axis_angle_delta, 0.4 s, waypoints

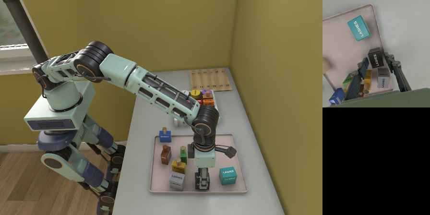R 610 -299 886, 0 0 -100, -1 -100 0, 54. Base. Camera 548 -723 1589, -10 75 -65, 99 4 -10

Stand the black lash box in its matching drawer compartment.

position: 0.0 0.0 -0.2; rotation: -0.42 -0.87 -0.25 0.1
base: 0.0 0.0 0.0
